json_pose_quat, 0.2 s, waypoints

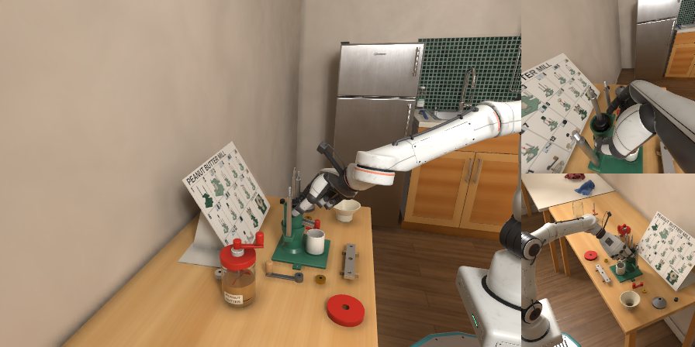R 691 90 155, 67 2 -74, 2 -100 -1, 39, tips 21 25 177, 22 108 178, 9 62 105, -14 57 91, -31 55 83. Base. Camera 545 945 568, 28 -90 -34, -96 -29 -1
{"arm": {"position": [0.691, 0.090, 0.155], "rotation": [0.008, -0.932, -0.006, -0.361], "gripper": 0.039, "thumb": [0.021, 0.025, 0.177], "index": [0.022, 0.108, 0.178], "middle": [0.009, 0.062, 0.105], "ring": [-0.014, 0.057, 0.091], "little": [-0.031, 0.055, 0.083]}, "base": [0.000, 0.000, 0.000]}

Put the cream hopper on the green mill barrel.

{"arm": {"position": [0.667, 0.090, 0.165], "rotation": [0.008, -0.933, -0.006, -0.360], "thumb": [0.022, 0.024, 0.177], "index": [0.021, 0.108, 0.178], "ring": [-0.014, 0.057, 0.094], "little": [-0.030, 0.055, 0.085]}}
